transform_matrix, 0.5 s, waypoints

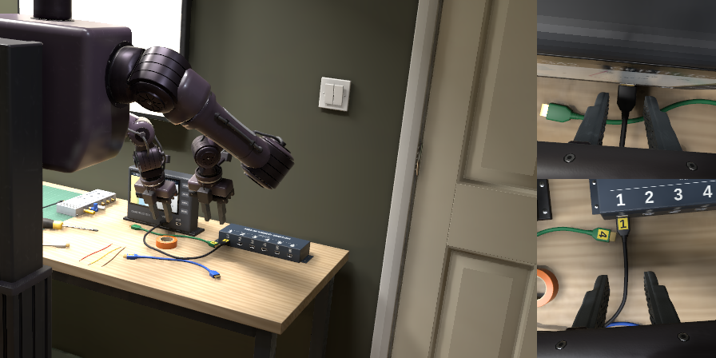R 533 -165 861, 34 -3 -94, -7 -100 1, 34. L 617 36 804, 40 -4 -91, -6 -100 2, 34. Base. Camera -1075 -833 1466, 92 30 -27, 33 -94 8
right matrix: 0.938 -0.069 0.339 0.533 -0.061 -0.998 -0.034 -0.165 0.341 0.011 -0.940 0.861; gripper: 0.034
left matrix: 0.913 -0.064 0.403 0.617 -0.052 -0.998 -0.040 0.036 0.405 0.015 -0.914 0.804; gripper: 0.034
base: 0.000 0.000 0.000

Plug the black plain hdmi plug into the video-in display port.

right matrix: 0.934 -0.075 0.349 0.532 -0.069 -0.997 -0.029 -0.165 0.350 0.003 -0.937 0.862
left matrix: 0.913 -0.067 0.403 0.565 -0.057 -0.998 -0.036 0.038 0.405 0.010 -0.914 0.864
